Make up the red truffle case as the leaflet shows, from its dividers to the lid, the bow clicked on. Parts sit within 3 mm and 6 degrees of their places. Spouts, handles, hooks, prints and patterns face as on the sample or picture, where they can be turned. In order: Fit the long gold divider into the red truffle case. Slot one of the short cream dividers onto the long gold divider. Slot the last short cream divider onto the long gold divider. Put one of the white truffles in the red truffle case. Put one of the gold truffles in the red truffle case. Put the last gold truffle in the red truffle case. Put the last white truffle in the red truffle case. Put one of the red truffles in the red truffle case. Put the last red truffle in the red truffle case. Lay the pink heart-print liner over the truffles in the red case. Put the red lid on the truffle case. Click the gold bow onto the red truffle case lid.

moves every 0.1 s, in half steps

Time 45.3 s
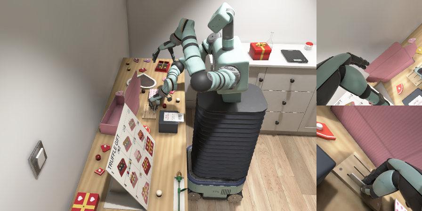C537 R496756584500600501400500507000t513531604i519542605m505543605e536722655 L509656555500600500600500494080t513510603i518411604m503410605e547645488

R506458528498492502500
R508460556498486500500e492490563
R510466584498476500500
R511472601498470500500
R513478609500468500500
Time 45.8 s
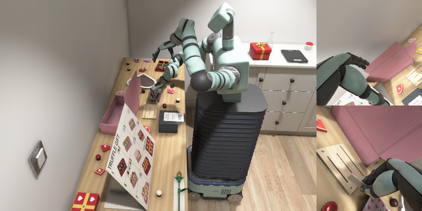C537 R498747604499600498401499487000t513531604i519542605m505543605e536720676 L509656555500600500600500494080t513510603i518411604m503410605e547645488

R514482611500468500500
R514486611498468500500
R514490611498468500500
R514492611500468500500
R511494609500468502500
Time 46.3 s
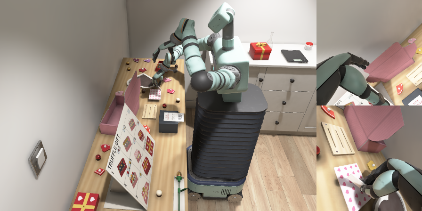C537 R501744634499600497410498457000t513531604i519542605m505543605e551712710 L510656556500600500600500494080t513510603i518411604m503410605e547645488

R511496609498468500500
R513496609498468500500
R513496609498468502500
R513498609500468502500
R511500607500468502500
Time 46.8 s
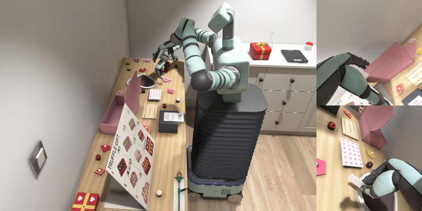C537 R505744665499600495427496432000t513531604i519542605m505543605e574695731 L510656556500600500600500494080t513510603i518411604m503410605e547645488

R511500607500468502500
R511502609500468502500
R513502607498468502500
R513502605498466502500
R513504605500466504500
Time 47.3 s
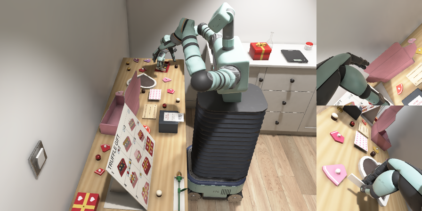C537 R507745695498600493450493414000t513531604i519541605m505543605e586687735 L510656556500600500600500494080t513510603i518411604m503410605e547645488

R515508605500466504500
R515512601500468502500t500509497i500499499m500498499
R513514595500468502500
R509516580500474502500
R508518552502482500500
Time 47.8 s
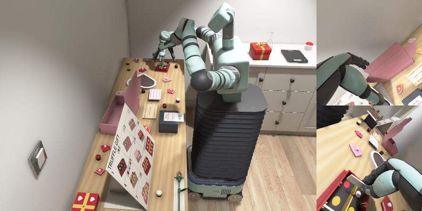C537 R510749721496600491474490404000t512532604i519541605m505544605e585693734 L510656556500600500600500494080t513510603i518411604m503410605e547645488

R506514524502488498500
R504504506
hold
hold
hold
R502498498
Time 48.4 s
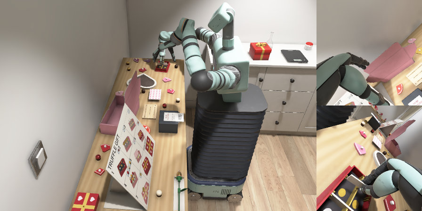C537 R510751723498600491478491403000t512532604i519541605m505544605e582694733 L510656556500600500600500494080t513510603i518411604m503410605e547645488

Rt502509497i500500499m500496499
R502498496
hold
R502496496
hold
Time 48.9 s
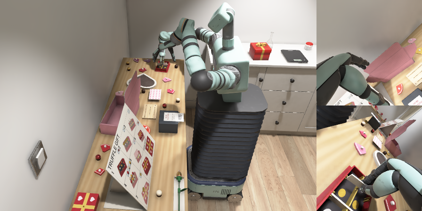C537 R510751722498600491478491403000t512532604i519541605m506544606e582695733 L510656556500600500600500494080t513510603i518411604m503410605e547645488

hold
R502496498500504502500
R502496498500508502500
R502496498498508500500
R504496498498508500500
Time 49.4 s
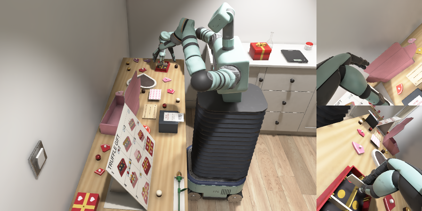C537 R510751722497600491473490404000t512532604i519541605m506544606e584694733 L510656556500600500600500494080t513510603i518411604m503410605e547645488

R504498498498510500500
R502496498498510502500e510512499
R502496498498508502500
R502496498498508500500
Rt503509497i500500499m499496497
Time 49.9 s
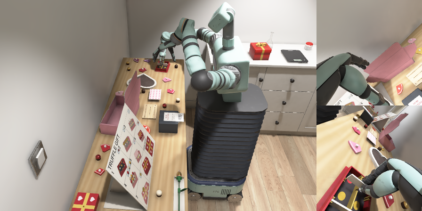C537 R510751722496599489465488407000t512532604i519541605m506544606e587695734 L510656556500600500600500494080t513510603i518411604m503410605e547645488

hold
hold
hold
hold
R504496498
hold
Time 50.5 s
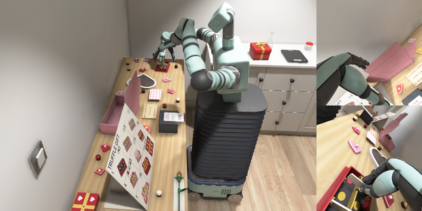C537 R510751722496599489465488407000t513532604i520542605m505543605e587695734 L510656556500600500600500494080t513510603i518411604m503410605e547645488

hold
hold
R502496498500498498500
R500496498500494496500
R500496498500492496500
R502496500502494496500
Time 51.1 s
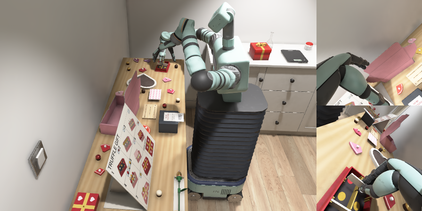C537 R510751722498599489469489406000t513532604i520542605m505543605e585696733 L510656556500600500600500494080t513510603i518411604m503410605e547645488

hold
Rt501509497i500499499m500497499
R502496498
hold
R500498498
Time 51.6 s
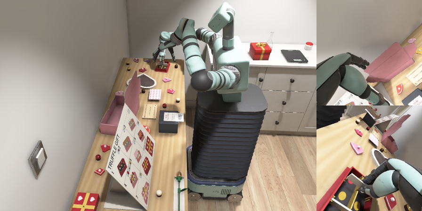C537 R510751722499599490470490405000t513532604i520542605m505544605e584695733 L510656556500600500600500494080t513510603i518411604m503410605e547645488

R500502498500498500500
R502506498
R502508498498498498500
R502508498
R502508498
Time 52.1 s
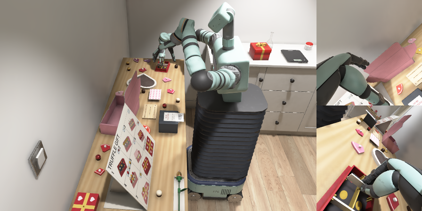C537 R510753722501599488471489405000t513532604i520542605m505544605e582697732 L510656556500600500600500494080t513510603i518411604m503410605e547645488

R502508498
R502508498
hold
hold
R502496498
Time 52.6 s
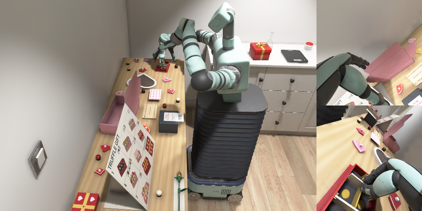C537 R510755722501599489471489405000t513532604i520542605m505543605e582699732 L510656556500600500600500494080t513510603i518411604m503410605e547645488

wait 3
Rt501506498i500501500m500498499
Rt500502500i500499500m500499500
Rt500499500i500501500m500501500
Rt500499500i500502501m500502500
R502498500t500498500m500502500
Rt500498500i500503501m500503500
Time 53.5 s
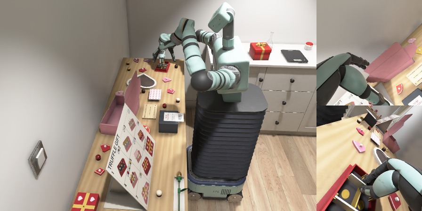C537 R510755722501599488471489405001t513530604i520543606m505545605e582698732 L510656556500600500600500494080t513510603i518411604m503410605e547645488

Rt500493500i500509500m500507500
Rt500490500i500512500m500508500
Rt500489500i500512500
Rt500490500i500505499
R502496498
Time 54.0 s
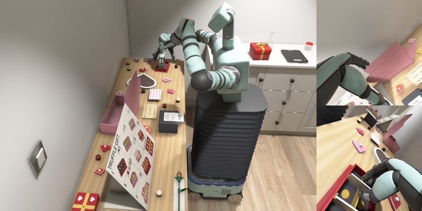C537 R510755722501599489471489405020t513522604i520555606m505554605e582698732 L510656556500600500600500494080t513510603i518411604m503410605e547645488

R502490498504498502500
R502482498508494501500t500497501
R502478500508494501500t500503501
R504480502508494501500t500507501
R505486508508494501500t500507500
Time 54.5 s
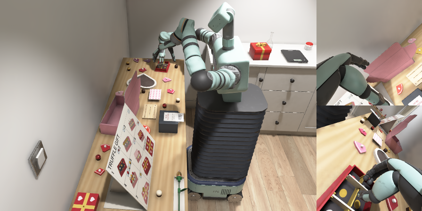C537 R510752722500600495475495403022t513520605i520554605m505554605e583695733 L510656556500600500600500494080t513510603i518411604m503410605e547645488

R503492512508496501500t500505500
R503496514506496500500
R505496512506496500500
hold
hold
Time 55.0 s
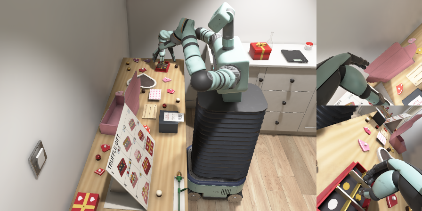C537 R511751726500600500479500402017t513525605i520554605m505554605e582694733 L510656556500600500600500494080t513510603i518411604m503410605e547645488

hold
R502500500
R502504500
R502506498
R502508498
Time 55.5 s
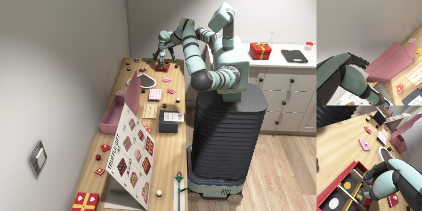C537 R511752726500600500478500402016t513525605i519554605m505554605e582695733 L510656556500600500600500494080t513510603i518411604m503410605e547645488

R502510498
R500510498i501500501
R500508498
R502508500
R502506500
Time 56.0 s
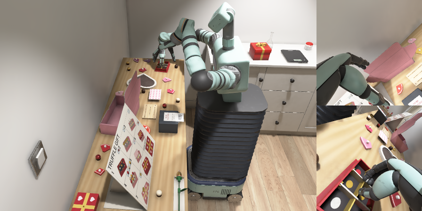C537 R510755726500600500478500402016t513525605i520553606m505554605e582697732 L510656556500600500600500494080t513510603i518411604m503410605e547645488

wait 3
Ri500501500
R502500500
R502484500
R502464496
R501446480500504500500
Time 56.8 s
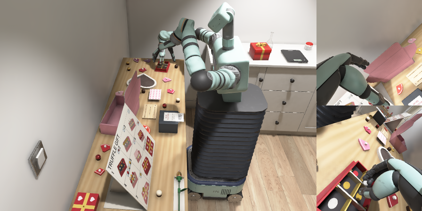C537 R510750725500600500478500402016t513525605i520554606m505554605e582695733 L509656556500600500600500494080t513510603i518411604m503410605e547645488

R499438456500508500500
R495440430500512500500
R492448408498518500500
R491460398498520500500
R491468394498520502500
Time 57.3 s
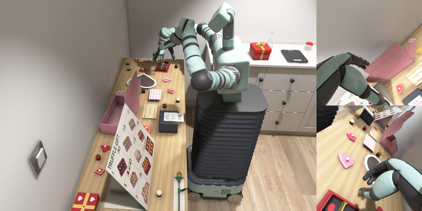C537 R508737703500600501464501407017t513525605i520554606m505554605e586686735 L510656556500600500600500494080t513510603i518411604m503410605e547645488

R489472393498520502500
R489474391498522500500
R491476390498522500500
R491476390498522502500
R489478391498520502500
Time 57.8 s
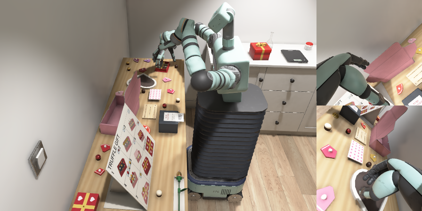C537 R505732674500600501446501416017t513525605i520554606m505554605e579686734 L510656556500600500600500494080t513510603i518411604m503410605e547645488

R488480389498520500500
R488482389498522500500
R489482391500522502500
R489484391500522502500
R489484391498522500500
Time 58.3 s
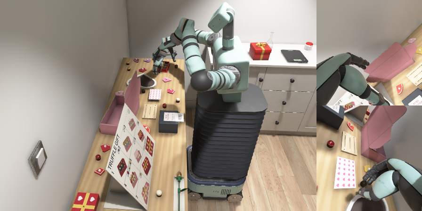C537 R501728644500600501430501429017t513525605i520554606m505554605e559691724 L510656556500600500600500494080t513510603i518411604m503410605e547645488

R491484390498522500500
R491486390498520502500
R491486392498520502500
R491486392498522500500
R491486392500522500500
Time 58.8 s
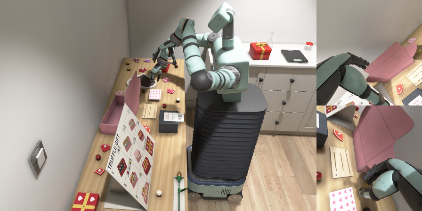C537 R498725614500600500417500444017t513525605i520554606m505554605e536693702 L510656556500600500600500494080t513510603i518411604m503410605e547645488

R491484392500522500500
R491484392498522500500e450492387
R491486396498522502500
R491486400498520502500
R492484408498518500500
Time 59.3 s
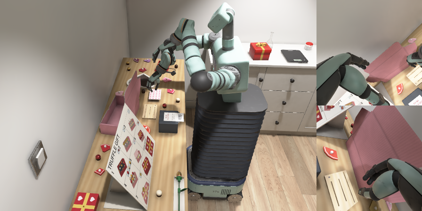C537 R495721585500600501408500462017t513525605i520554606m505554605e523689671 L509656555500600500600500494080t513510603i518411604m503410605e547645488

R493484432498514500500
R497486458498510500500
R499490482
hold
hold
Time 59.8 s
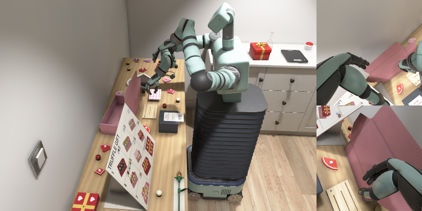C537 R494719576500600500405500467017t513525605i520554606m505554605e521685658 L510656555500600500600500494080t513510603i518411604m503410605e547645488

hold
hold
hold
R502498504
R502498506
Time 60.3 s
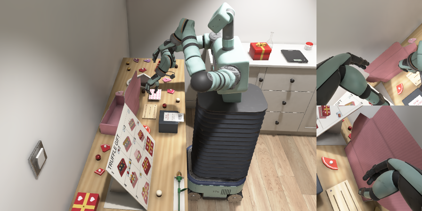C537 R494720576500600500405500467017t513525605i520554606m505554605e521685659 L510656555500600500600500494080t513510603i518411604m503410605e547645488

hold
hold
hold
B500500501
B501504509
B502512525
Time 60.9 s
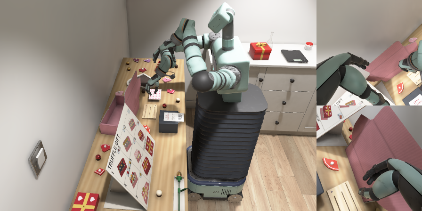C537 R494719574500600499406500465017t513525605i520554606m505554605e521685657 L510656553500600500600500496080t513510603i518411604m503410605e548645487

R502498498 B502520542
B503526555
B503529562
B503530564
B503528561
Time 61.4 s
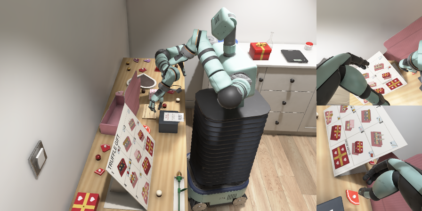C537 R501720532500600500416500446017t513525605i520554606m505554605e509685624 L521656515500600501598500518080t513510603i518411604m503410605e571645462

B503524553
B502518539
B501511522
B501505511
B504507516
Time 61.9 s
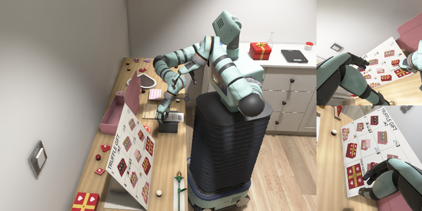C537 R508720514500600500423500437017t513525605i520554606m505554605e506686602 L530656500500600500596500529080t513510603i518411604m503410605e587644450

B507514531
B510521547
B512526558
B514528563
B513528561
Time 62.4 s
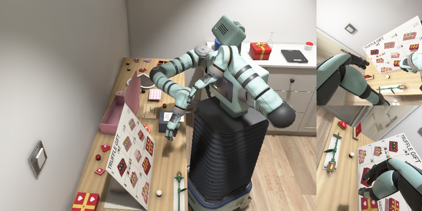C537 R521720480500600500437500423017t513525605i520554606m505554605e502686569 L545656469500600501588500547080t513510603i518411604m503410605e610645435

B511524554
B509518541
B505511525
hold
hold
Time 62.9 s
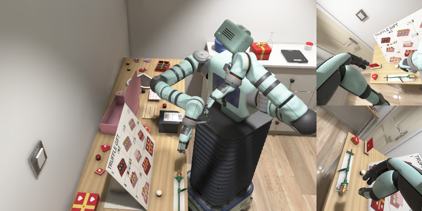C537 R531720464500600500445500416017t513525605i520554606m505554605e502685546 L557656457500600500583500556080t513510603i518411604m503410605e627644427

hold
hold
hold
hold
hold
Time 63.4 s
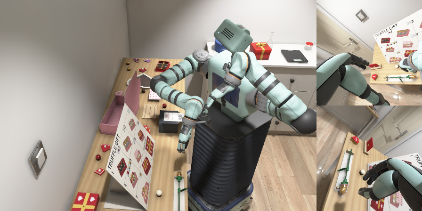C537 R531720464500600500445500416017t513525605i520554606m505554605e502686546 L556656457500600500583500556080t513510603i518411604m503410605e627645427

hold
hold
hold
R500502502 L500500502
R500516500e494510496 L498514500e514500505
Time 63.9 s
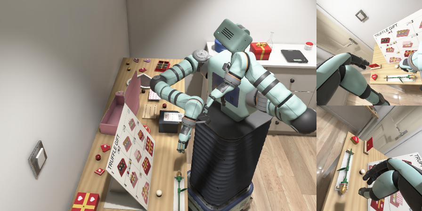C537 R530721464500600500445500416017t513525605i520554606m505554605e502686546 L556657457500600500583500556080t513510603i518411604m503410605e627645427

R500532502e487522493 L498534500e520508507
R498546502500500498500e483534491 L498544500500500498500e512526501
R498546502e483534489 L498546502e506532500
R500544502500500500500e483532487 L500544504e504538498
R502530504e483522487 L504532506500500502500e500540496
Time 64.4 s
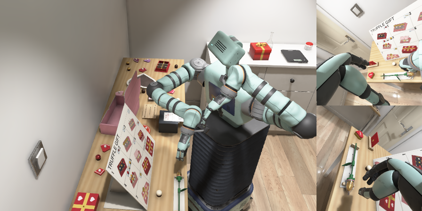C537 R530734464501600500445501417017t513525605i520554606m505554605e498694544 L555670456501600500583499556080t513510603i518411604m503410605e630651427

R504512506e487504489 L507514508e498530498
R504496504500500502500e494490494 L507496508
Re500490500
hold
hold
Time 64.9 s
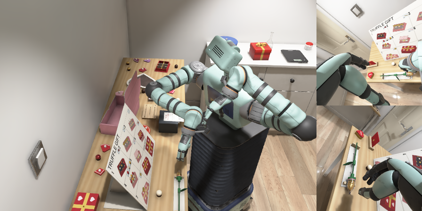C537 R531734464500600500445500416017t513525605i520554606m505554605e496692543 L556671457500600500583500556080t513510603i518411604m503410605e631654428

hold
Ri500501500
Rt500494501i499508502m499495496
Rt500482502i498520502m499485483 L502498504
Rt500471500i497528500m499482469
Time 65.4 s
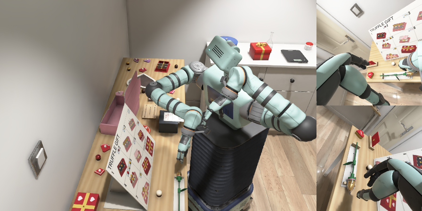C537 R530735464500600500445500416028t513514607i519568608m505543594e496693543 L556671457500600500583500556080t513510603i518411604m503410605e631654428

Rt500471497i495526496m500488466
Ri495516496m500497478
Ri495507497m501501487
hold
Ri499503499
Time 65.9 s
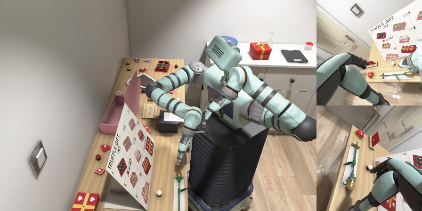C537 R530735464500600500445500416058t513490603i513586605m505536563e496693543 L556671457500600500583500556080t513510603i518411604m503410605e631654428

R500496504t500506501i500498500
R494482496t500513501i500492500
R485468487t500516501i500487500
R465468464t500514500i500488500
R446476444t500513500i500487500
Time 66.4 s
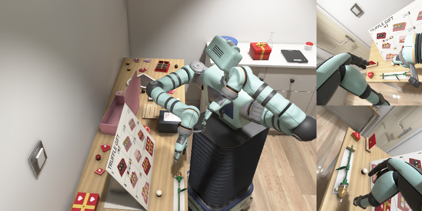C537 R525729458500600501445501416035t513507604i513572605m505536563e497691542 L556671457500600500583500556080t513510603i518411604m503410605e631654428

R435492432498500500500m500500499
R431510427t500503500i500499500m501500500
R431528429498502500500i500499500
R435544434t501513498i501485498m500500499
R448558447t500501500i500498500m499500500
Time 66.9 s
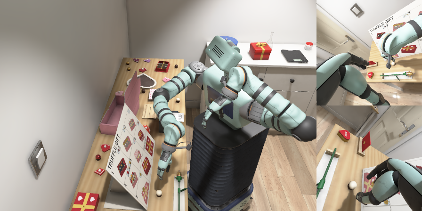C537 R507736439501600501444501417018t513518604i513559605m505536562e506696533 L556671457500600500583500556080t513510603i518411604m503410605e631654428

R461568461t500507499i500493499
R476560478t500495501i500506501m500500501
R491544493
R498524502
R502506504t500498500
